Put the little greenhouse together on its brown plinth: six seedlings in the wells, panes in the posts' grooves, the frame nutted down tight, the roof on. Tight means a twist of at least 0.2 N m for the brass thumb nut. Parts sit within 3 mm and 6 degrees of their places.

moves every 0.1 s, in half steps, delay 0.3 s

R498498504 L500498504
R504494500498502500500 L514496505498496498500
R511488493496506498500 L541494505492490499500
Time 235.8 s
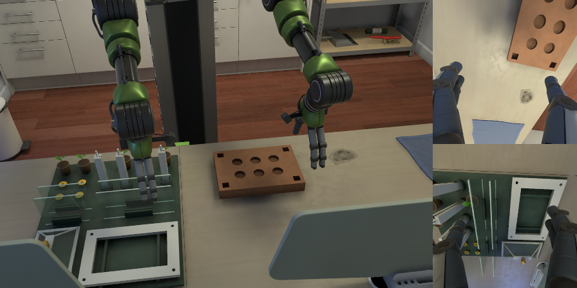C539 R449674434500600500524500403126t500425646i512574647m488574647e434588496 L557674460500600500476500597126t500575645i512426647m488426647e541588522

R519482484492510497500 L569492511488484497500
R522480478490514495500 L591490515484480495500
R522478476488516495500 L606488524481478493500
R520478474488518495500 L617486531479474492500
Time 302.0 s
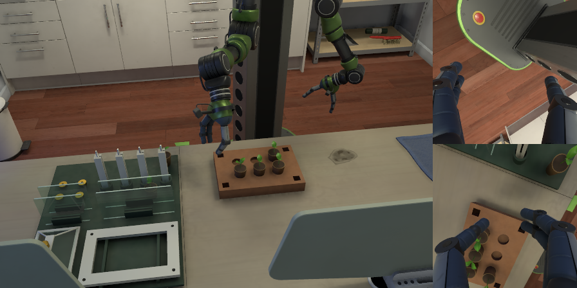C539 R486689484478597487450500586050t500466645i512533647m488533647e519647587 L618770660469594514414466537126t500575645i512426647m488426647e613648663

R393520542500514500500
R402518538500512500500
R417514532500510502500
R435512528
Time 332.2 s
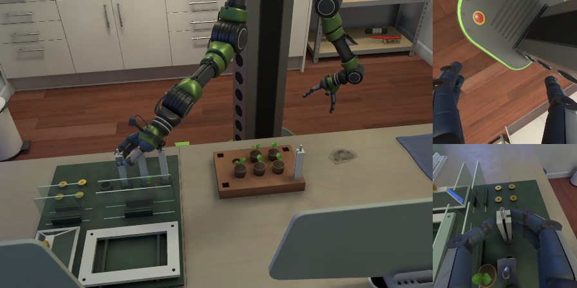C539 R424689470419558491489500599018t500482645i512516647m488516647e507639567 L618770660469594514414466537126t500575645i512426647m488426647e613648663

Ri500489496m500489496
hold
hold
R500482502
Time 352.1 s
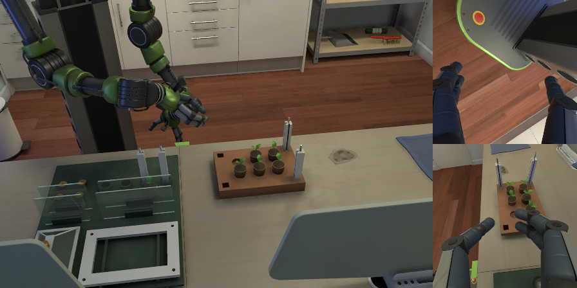C539 R480670495581559504505500400032t500475645i512524646m488524646e365643523 L432769598469594514414466538126t500575645i512426647m488426647e426648601

hold
hold
hold
hold
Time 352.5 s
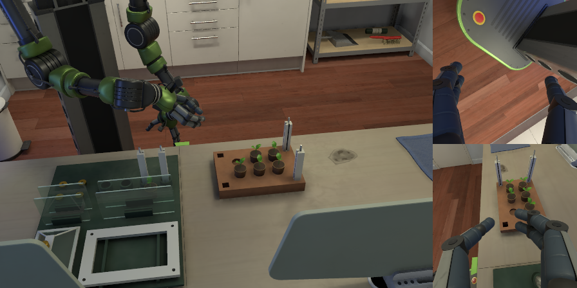C539 R481671495580560504506500400032t500475645i512524646m488524646e365643523 L432770598468594513414466538126t500575645i512426647m488426647e426648601

hold
hold
R485502489500500498500
R466504477501498496500
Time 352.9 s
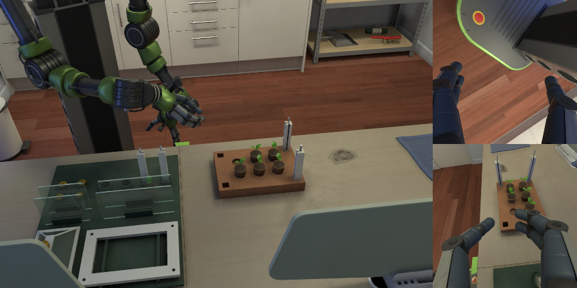C539 R480671495580559504505500400032t500475645i512524646m488524646e365643523 L431770598469594514414466538126t500575645i512426647m488426647e426648601

R445508462500496492500
R432508449502496489500
R419512439501496487500
R410514433501494485500
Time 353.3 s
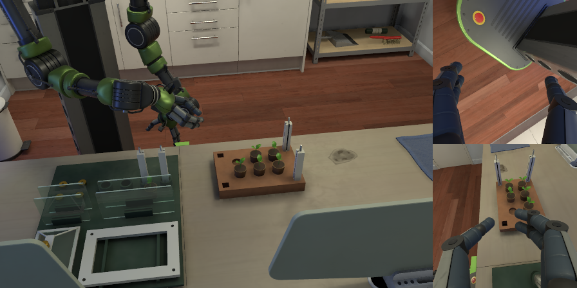C539 R478671493581558505506500400032t500475645i512524646m488524646e362643523 L431770598469594513414466538126t500575645i512426647m488426647e426648601

R410514433501494485500
R417514438501494485500
R432510449502496489500
R447508459500498492500
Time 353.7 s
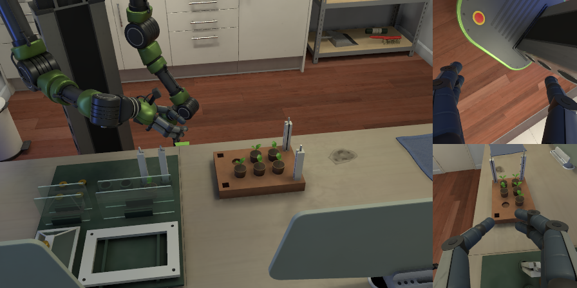C539 R464673482585552508509500400032t500475645i512524646m488524646e356644521 L431770598469594513414466538126t500575645i512426647m488426647e426648601

R467504475501498496500
R483502490
hold
hold
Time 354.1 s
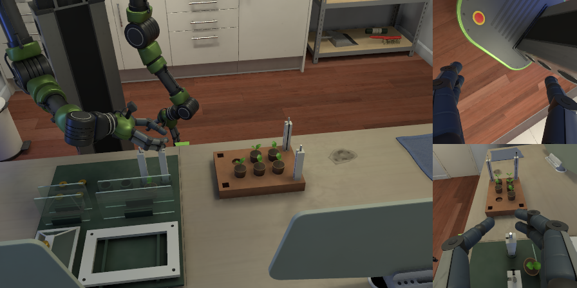C539 R453675474588546510511500401032t500475645i512524646m488524646e354644519 L431770598469594514414466538126t500575645i512426647m488426647e426648601

hold
hold
R498518500500502500500
R498538500
R499556502
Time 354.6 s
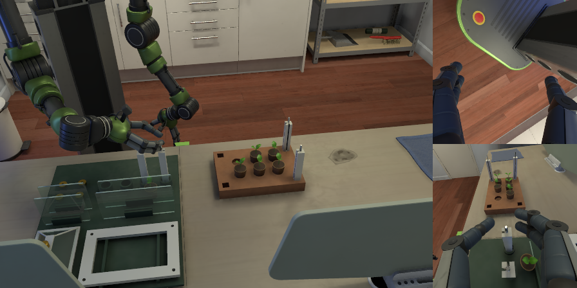C539 R452675473588546511512500401032t500475645i512524646m488524646e354644519 L431770598469594514414466538126t500575645i512426647m488426647e426648601

R500560502
R500556502
R499546502
R498528500
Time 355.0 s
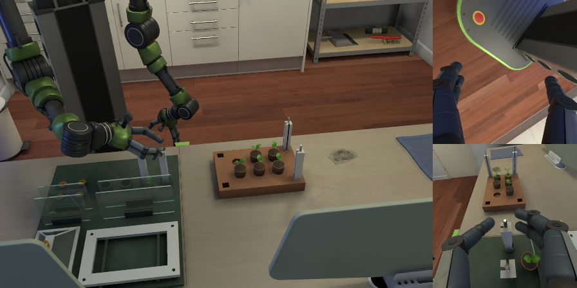C539 R452683473588545510511500401032t500475645i512524646m488524646e354644519 L431770598469594514414466538126t500575645i512426647m488426647e426648601

hold
hold
hold
hold
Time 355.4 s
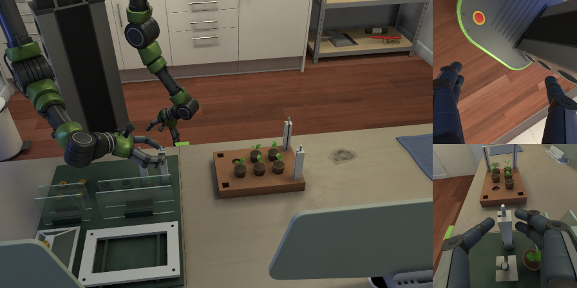C539 R452689473589545510511500401032t500475645i512524646m488524646e355644518 L431770598469594514414466538126t500575645i512426647m488426647e426648601

Rt500508500i500492500m500495500
Rt500510500i500490500
Rt500504500i500495500
Rt500505500i500495500m500495500
Rt500499500i500499500m500495500
Rm500498500
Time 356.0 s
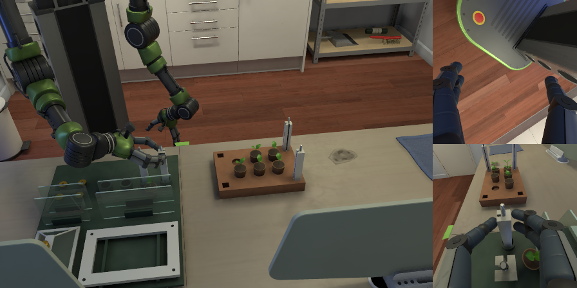C539 R452689473588546510511500401019t500482645i512517647m488519646e355644518 L431770598469594514414466538126t500575645i512426647m488426647e426648601

Rt500506498i500495498m500497499
Rt500514495i500490496m500493497
Rt500518493i500487495m500489496
Rm500489495
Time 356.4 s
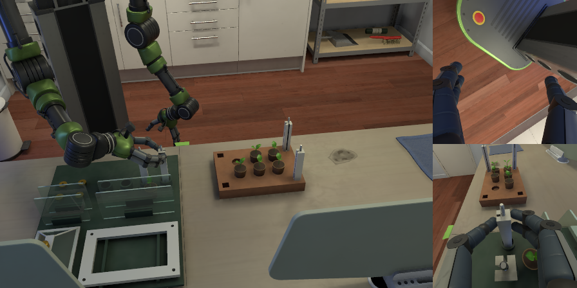C539 R452689473588546510511500401018t500482645i512516647m488517647e355644518 L431770598469594514414466538126t500575645i512426647m488426647e426648601

Ri500486495m500488496
hold
Rm500488496
hold
hold
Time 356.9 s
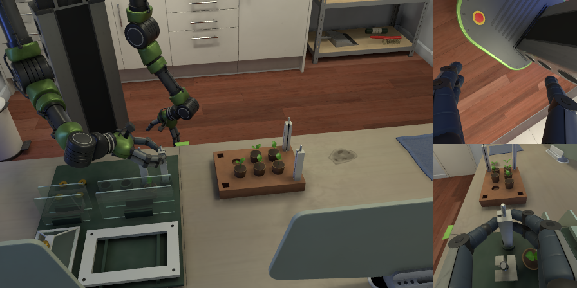C539 R452689473588546510511500401015t500485645i512516646m488516646e355644518 L431770598469594514414466538126t500575645i512426647m488426647e426648601

R499484502
R499468502
R499448502t500514494
R499434502
R499428502
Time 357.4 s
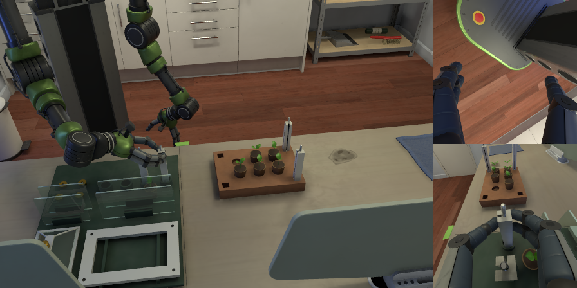C539 R452687473588546510511500401015t500485645i512516646m488516646e354644518 L431770598469594514414466538126t500575645i512426647m488426647e426648601

R499432502500500500500
R500454500
R500476500
hold
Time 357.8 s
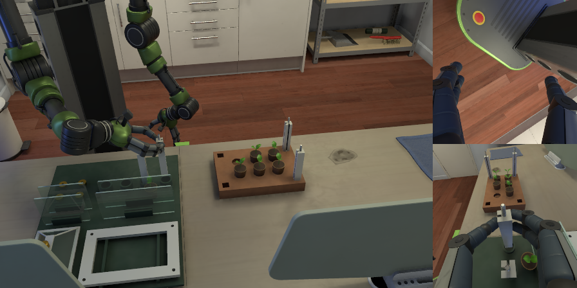C539 R452676473588546510511500401015t500485645i512516646m488516646e353644520 L431770598469594514414466538126t500575645i512426647m488426647e426648601

hold
hold
R499498502
B500505500
B500513500
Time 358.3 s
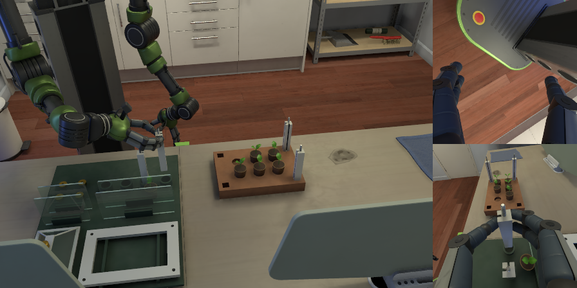C539 R452673473588546510511500401015t500485645i512516646m488516646e353644519 L431770598469594514414466538126t500575645i512426647m488426647e426648601

B501522500
B502531500
B502539500
B502546500
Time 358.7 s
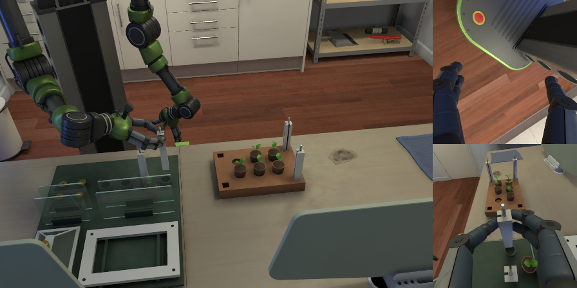C539 R455673475589545510511500401015t500485645i512516646m488516646e358644522 L435769601469594514414466538126t500575645i512426647m488426647e430648604

B502553501
B503558501
B503562500
B503565500
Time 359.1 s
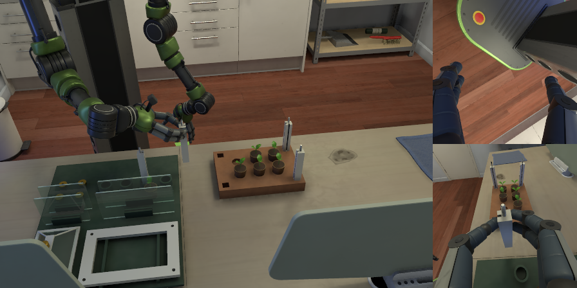C539 R473673485588546510511500401015t500485645i512516646m488516646e375644532 L453770610469594514414466537126t500575645i512426647m488426647e447648613

B503566501
B503566501
B503566500
B503564500
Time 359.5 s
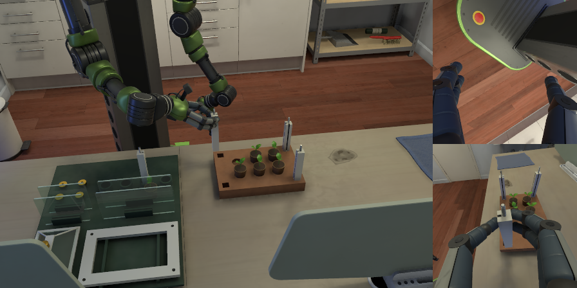C539 R498673499588546510511500401015t500485645i512516646m488516646e400644545 L477770624469594513414466537126t500575645i512426647m488426647e472648627

B502560500
B502555501
B502549501
B502543500
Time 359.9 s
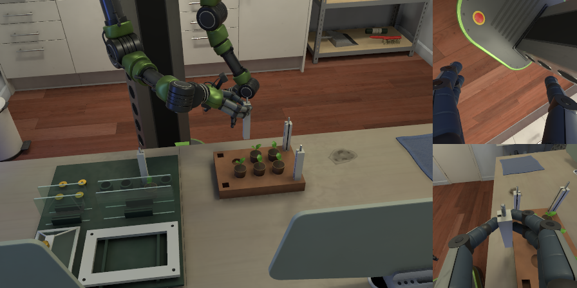C539 R523673513588546510511500401015t500485645i512516646m488516646e424644559 L502770638468594513414466537126t500575645i512426647m488426647e496648641

B502535500
B502526500
B501517500
B500509500
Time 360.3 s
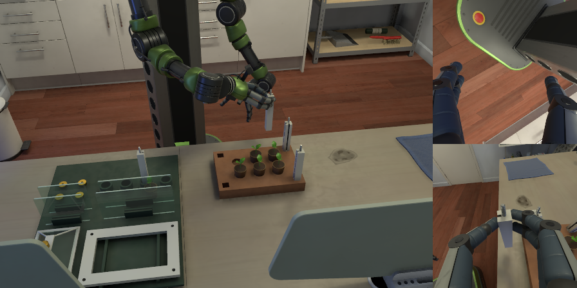C539 R540673522588546510511500401015t500485645i512516646m488516646e441644568 L518770648468594513414466537126t500575645i512426647m488426647e513648650

hold
hold
hold
hold
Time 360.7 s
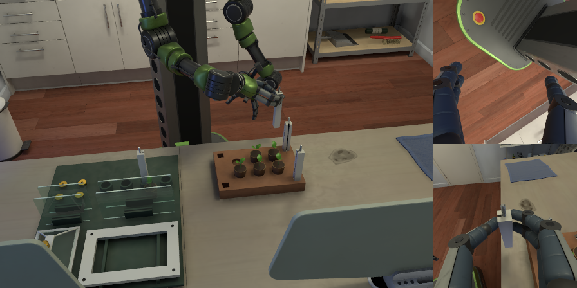C539 R544673524588546510511500401015t500485645i512516646m488516646e445644571 L522770650468594513414466537126t500575645i512426647m488426647e517648653

hold
hold
hold
hold
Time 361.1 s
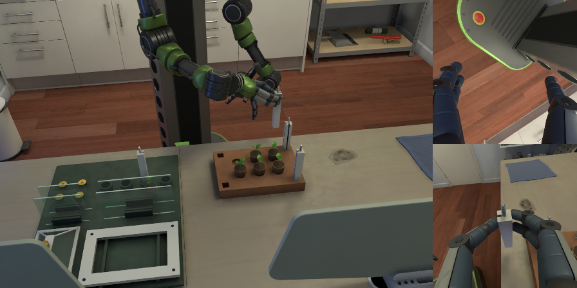C539 R543673524588546510511500401015t500485645i512516646m488516646e445644570 L522770650469594513414466537126t500575645i512426647m488426647e517648653

R480498492500514500500
R463498484500528500500
R450496479500540500500
R446496480500544498500
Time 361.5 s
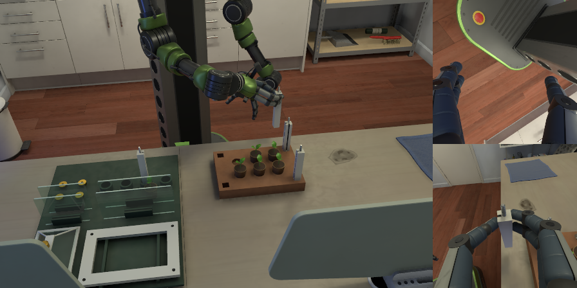C539 R543673524588546509510500400015t500485645i512516646m488516646e444645571 L522770650469594513414466537126t500575645i512426647m488426647e517648653

R445496478500548498500
R448498479500548498500
R450498479500548500500
R452498481500548500500
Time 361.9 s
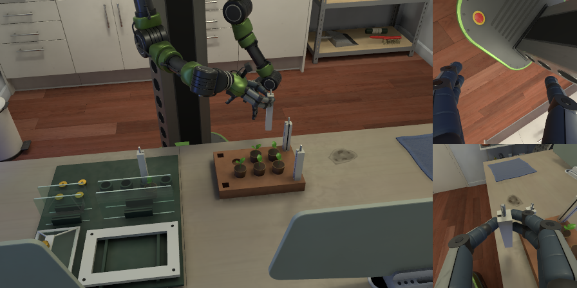C539 R534673519588546487485500401015t500485645i512516646m488516646e436647582 L522770650469594513414466537126t500575645i512426647m488426647e517648653

R454496480500548500500
R455496482498548499500
R455496482498548499500t500513495m500487495
R457496482498548499500
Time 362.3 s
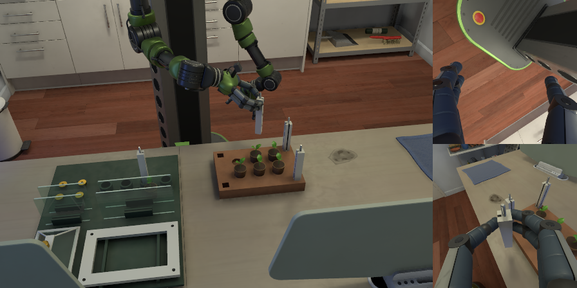C539 R526673515581546463458500409014t500485645i512516646m488516646e428648593 L522770650469594513414466537126t500575645i512426647m488426647e517648653

R457496482500548498500
R456498480500548500500
R456498480500548500500
R456498480498548500500
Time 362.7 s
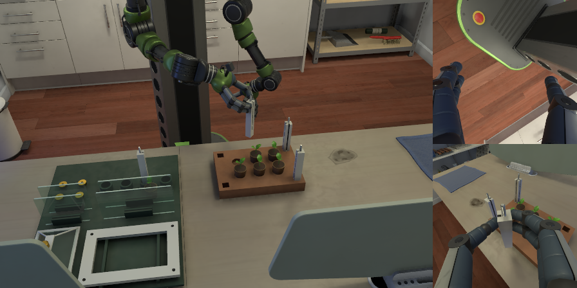C539 R518673511567546442434500425015t500484645i512516646m488516646e422647603 L522770650469594513414466537126t500575645i512426647m488426647e517648653

R456498480498550500500
R456496478498550500500
R454496478500548498500
R451498477500548498500
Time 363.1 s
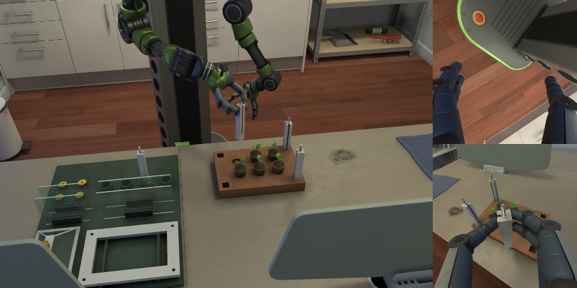C539 R510673507548546425416500446014t500484645i512516646m488516646e417646608 L522770650469594513414466537126t500575645i512426647m488426647e517648653

R451504475498548499500
R453512474498546500500
R462526480498534499500
R474538488500522498500
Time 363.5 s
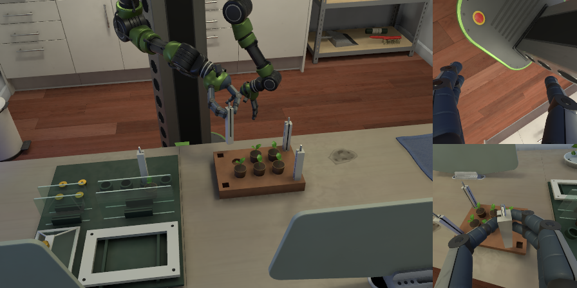C539 R502673502524546414404500473014t500484645i512516646m488516646e413645609 L522770650469594513414466537126t500575645i512426647m488426647e517648653

R486534493
R493520497
hold
hold
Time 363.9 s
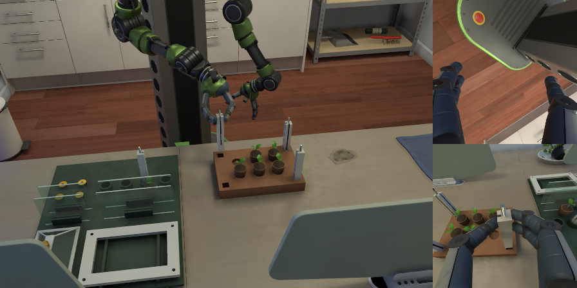C539 R496678499511545411401501488014t500484645i512516646m488516646e413645608 L522770650469594513414466537126t500575645i512426647m488426647e517648653

hold
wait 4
R500500502
hold
hold
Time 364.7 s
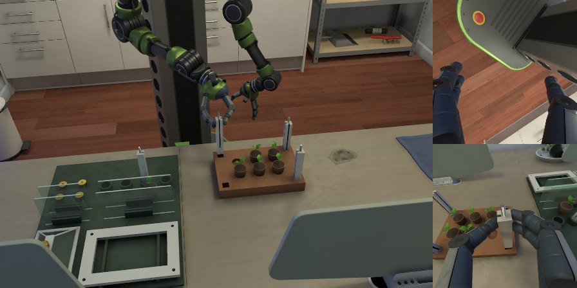C539 R496679499510545411401500489014t500484645i512516646m488516646e413645608 L522770650469594513414466537126t500575645i512426647m488426647e517648653

hold
R500502500500502502500
R500506500500506502500
R502510500500510502500
R502512501500510500500
R502512501
R500512502
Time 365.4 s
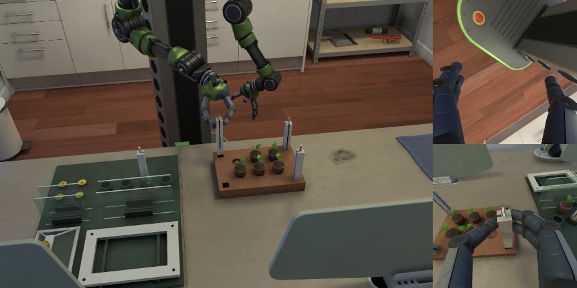C539 R496680499507546411400499491014t500484645i512516646m488516646e413645607 L522770650469594513414466537126t500575645i512426647m488426647e517648653

R500512500
R500512500
R500514500
R499514502
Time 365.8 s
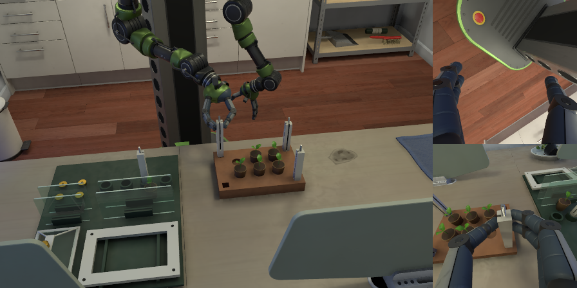C539 R496682499505546411400500494014t500484645i512516646m488516646e414645606 L522770650469594513414466537126t500575645i512426647m488426647e517648653

R499514502
R499512502
R498514500
R500514500
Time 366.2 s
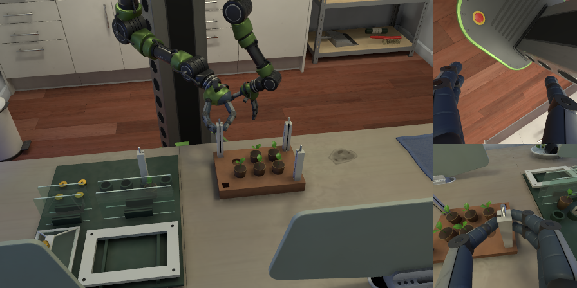C539 R496685499505545411400500494014t500484645i512516646m488516646e414646606 L522770650469594513414466537126t500575645i512426647m488426647e517648653

R500514500
R500512500
R499514502
R499510502
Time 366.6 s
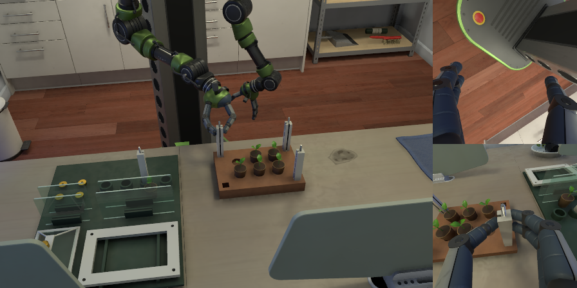C539 R496688499505545411400500494014t500484645i512516646m488516646e414646605 L522770650469594513414466537126t500575645i512426647m488426647e517648653

hold
hold
Rt500511496i500488496m500489496
Rt500505498i500495498m500495498
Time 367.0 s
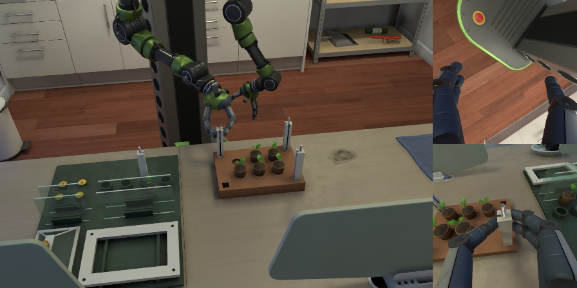C539 R496689499505545411400500494014t500484645i512516646m488516646e414646605 L522770650469594513414466537126t500575645i512426647m488426647e517648653

Rt500499500i500501500m500501500
Rt500498500i500502500m500502500
Rt500498500i500503500m500503500
Rt500497500i500504500m500504500
Rt500494500i500506500m500506500
hold
Rt500496500m500503500
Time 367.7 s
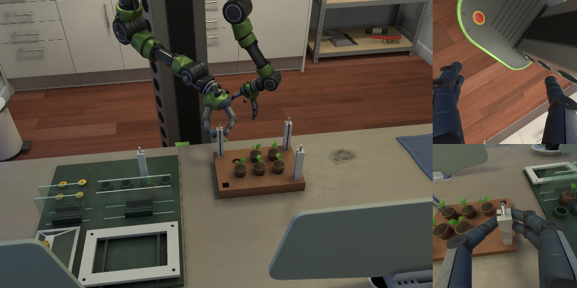C539 R496690499505546411400500494021t500481645i512519647m488519646e414646605 L522770650469594513414466537126t500575645i512426647m488426647e517648653

hold
Rt500499500
hold
hold
R500486500
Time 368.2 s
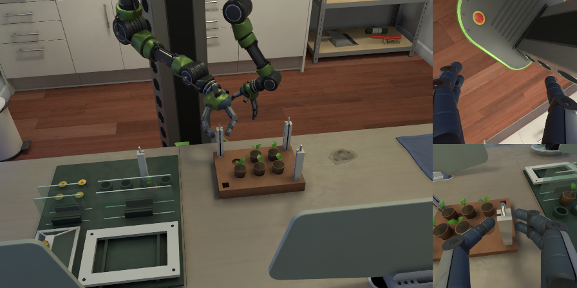C539 R496689499505546411400500494031t500475645i512524647m488524646e414646605 L522770650469594513414466537126t500575645i512426647m488426647e517648653

R498466500
R492440494
R484422483
R464422461502500500500
R444432439504498501500
R428450421506498501500
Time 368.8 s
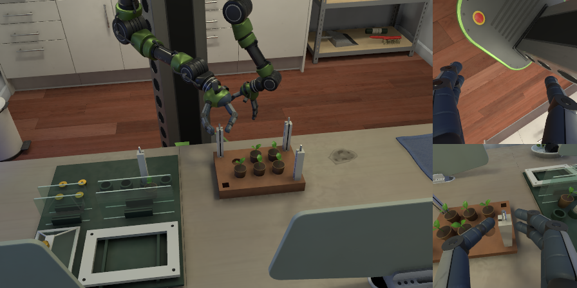C539 R496683498505546411400500494031t500475645i512524647m488524646e414645606 L522770650469594513414466537126t500575645i512426647m488426647e517648653

R420468412506496501500
R410480415506496501500
R400488423506496501500
R389490438506498501500
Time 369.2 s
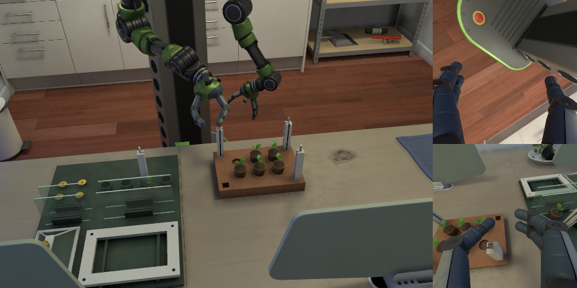C539 R486672488506548413400500493031t500475645i512524647m488524646e420646607 L522770650469594513414466537126t500575645i512426647m488426647e517648653

R380490454506498501500
R374490472508498500500
R372490487508498500500
R378496496506498501500
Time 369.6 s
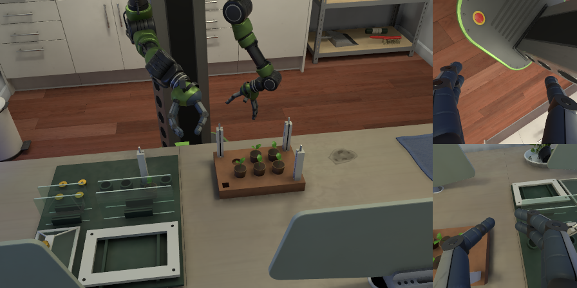C539 R469671475508552415400500491031t500475645i512524647m488524646e427647604 L522770650469594513414466537126t500575645i512426647m488426647e517648653

R387506502506500501500
R410520503504500501500
R437534503
R466530502
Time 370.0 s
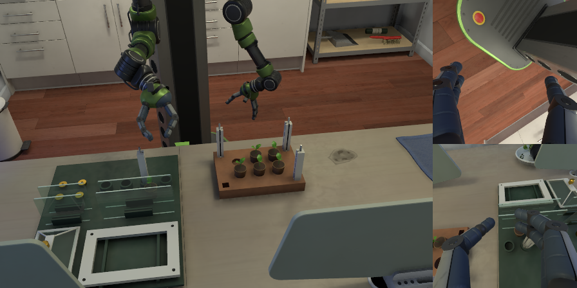C539 R448670472510555417401501489031t500475645i512524647m488524646e430647602 L522770650469594513414466537126t500575645i512426647m488426647e517648653

R484520502
R494506501
hold
hold
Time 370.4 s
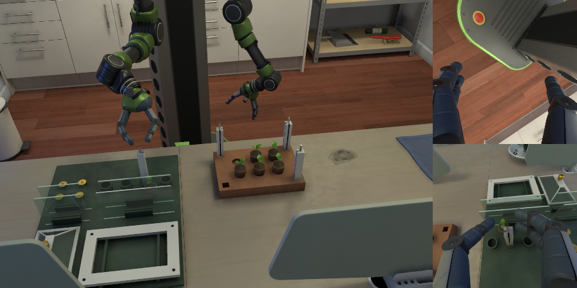C539 R438674473510557418401501489031t500475645i512524647m488524646e431648601 L522770650469594513414466537126t500575645i512426647m488426647e517648653

R500518502502500501500
R502538501
R502556501
R500562502
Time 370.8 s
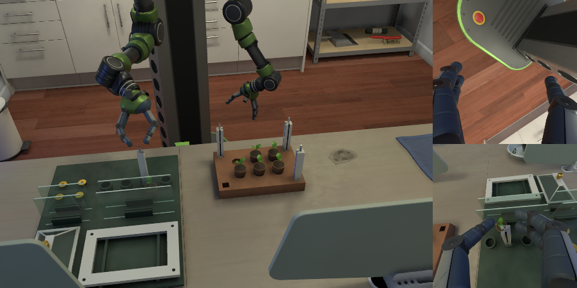C539 R437676473509557418401500489031t500475645i512524647m488524646e431648601 L522770650469594513414466537126t500575645i512426647m488426647e517648653

R500556502
R500546502
R500528502
hold
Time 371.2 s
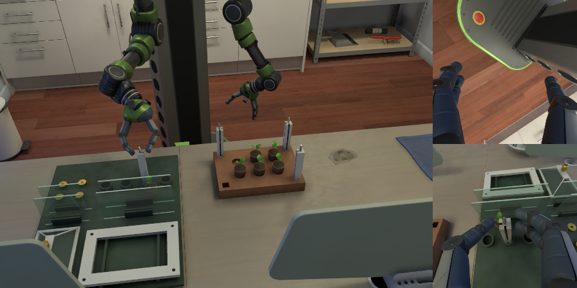C539 R438686473509557419401500489031t500475645i512524647m488524646e431648601 L522770650469594513414466537126t500575645i512426647m488426647e517648653

hold
hold
hold
Rt500508500i500495500m500492500
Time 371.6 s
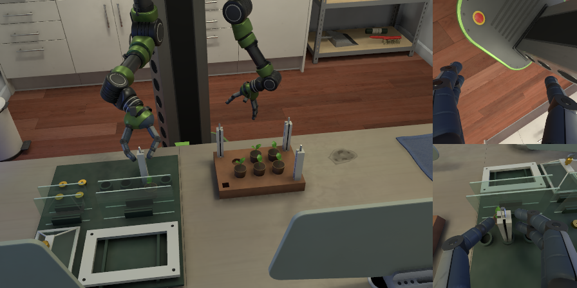C539 R438689473509557419401500489031t500475645i512524647m488524646e431648600 L522770650469594513414466537126t500575645i512426647m488426647e517648653

Rt500510500m500490500
Rt500504500i500495500m500495500
Rt500504500i500495500m500495500
Rt500499500i500495500m500500499
Rt500506498i500496499m500495499
Rt500512495i500493497m500491497
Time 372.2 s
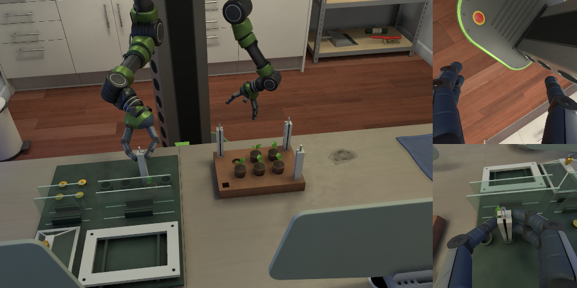C539 R438689473509558419401500489019t500482645i512519647m488517647e431648600 L522770650469594513414466537126t500575645i512426647m488426647e517648653

Rt500518492i500489495m500487495
Rt500516493m500487495
Rt500515494m500486495
Ri500489496
